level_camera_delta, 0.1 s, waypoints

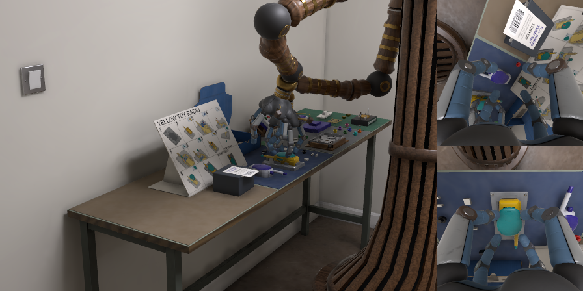R 265 717 2348, -1 100 0, -98 -1 -19, 68, tips 0 -44 179, 44 0 178, 0 44 179, -44 0 179. L 164 615 2157, -34 94 9, -72 -20 -67, 80, tips 0 50 179, 50 0 179, 0 -50 179, -50 0 179. Base. Camera 783, 0 28 96, 100 1 0

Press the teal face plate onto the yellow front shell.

R503491499501497499501t500500500i500500500m500500500r500500500 L500500500501499501499t500499500i500500500m500500500r500500500 B500500500
